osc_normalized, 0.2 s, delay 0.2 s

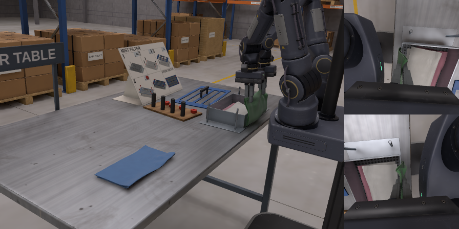R 267 -65 117, -11 0 -99, -99 0 11, 5. L 268 105 116, -11 1 -99, 99 0 -11, 5. Base. Camera -153 1400 491, 50 -80 -33, -84 -54 5

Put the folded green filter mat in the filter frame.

[0.055, 0.001, -0.034, -0.002, 0.046, 0.000, 1.00, 0.061, -0.002, -0.036, 0.002, 0.045, 0.000, 0.93, 0.000, 0.000, 0.000]
